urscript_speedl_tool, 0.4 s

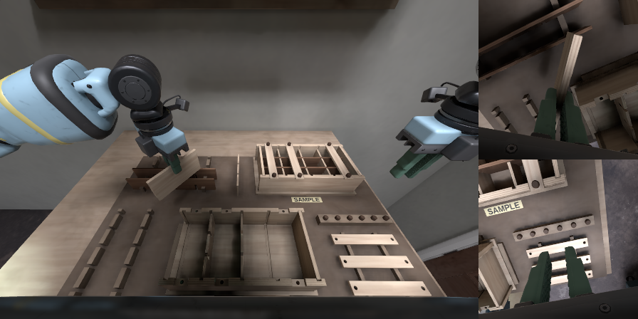R 356 261 226, 0 100 0, 100 0 0, 18. L -166 304 277, 0 100 1, 79 1 -61, 7. Base. Head 0 45. Camera 1369, 0 71 71, 100 0 0

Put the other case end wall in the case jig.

speedl(in_tool([0.000, 0.000, 0.000, 0.00, 0.00, 0.00]), a=5) # right
rq_move(213) # right
speedl(in_tool([-0.160, 0.155, -0.027, 0.01, 0.00, -0.95]), a=5) # left
rq_move(255) # left
set_base([0.000, 0.000, 0.000])
set_head([0.00, 0.00])
